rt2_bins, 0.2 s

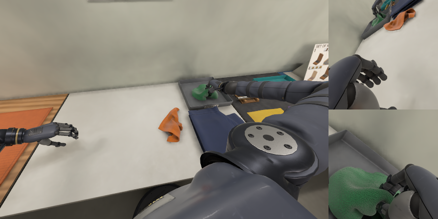R 445 -653 63, 29 -14 -95, 86 -39 32, 4, tips 13 42 122, 22 60 126, 4 62 126, -13 57 123, -27 56 109. L 558 196 87, -2 -31 -95, 7 95 -31, 50, tips 15 -14 125, 21 -79 126, 4 -80 126, -12 -80 122, -28 -82 110. Base. Head -34 49. Camera 115 -44 571, 54 -37 -75, -56 -83 0

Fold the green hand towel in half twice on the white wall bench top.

0 122 131 115 131 131 127 255 128 128 128 128 128 128 128 128 128 128 128 128 128 128 128 128 128 128 128 128 128 123 128 128 128 128 128 128 128 128 128 128 128 128 128 128 128 128 128 128 128 128
